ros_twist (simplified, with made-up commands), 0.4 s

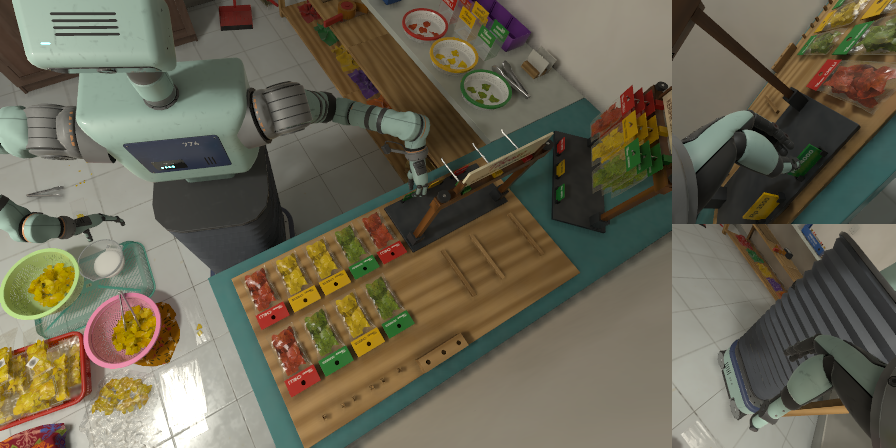R 62 -378 742, 1 0 -100, -50 87 -1, 81, tips 13 -10 103, 18 89 104, 3 90 105. L 118 596 860, 4 4 -100, -96 -26 -5, 12, tips 12 -27 105, 18 -52 105, 4 -52 106. Base. Camera 580 240 1749, -39 10 -91, 16 99 4

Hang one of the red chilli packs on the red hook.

right_twist: {linear: {x: 0.000, y: 0.000, z: 0.000}, angular: {x: 0.00, y: 0.00, z: 0.00}}
right_gripper: {position: 0.081}
right_thumb: {thumb_x: 0.000, thumb_y: 0.000, thumb_z: 0.000}
right_index: {index_x: 0.000, index_y: 0.000, index_z: 0.000}
right_middle: {middle_x: 0.000, middle_y: 0.000, middle_z: 0.000}
left_twist: {linear: {x: 0.112, y: -0.152, z: 0.039}, angular: {x: -0.18, y: 0.10, z: -0.38}}
left_gripper: {position: 0.017}
left_thumb: {thumb_x: 0.000, thumb_y: 0.000, thumb_z: 0.000}
left_index: {index_x: 0.000, index_y: -0.002, index_z: 0.000}
left_middle: {middle_x: 0.000, middle_y: 0.000, middle_z: 0.000}
cmd_vel: {linear: {x: 0.000, y: 0.000}, angular: {z: 0.000}}
